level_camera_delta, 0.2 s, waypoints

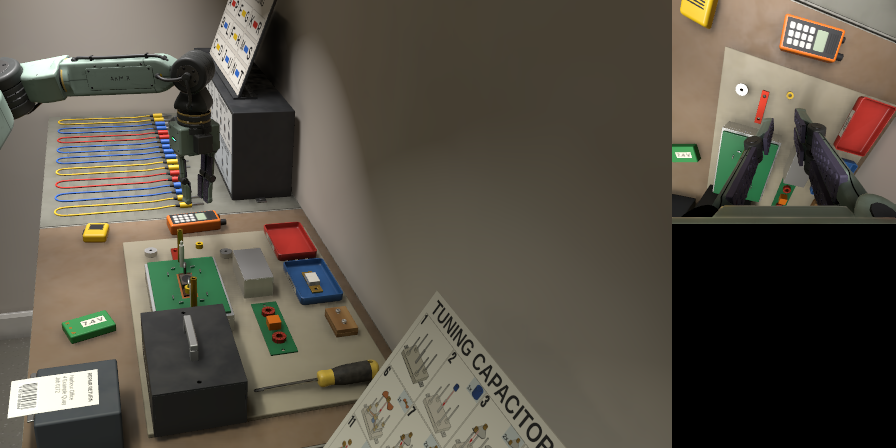R -237 604 1290, 0 100 0, 81 0 58, 26. Base. Camera 750, 3 45 89, 100 -7 0

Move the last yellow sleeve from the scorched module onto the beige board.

R511495401500535501500 B499500500
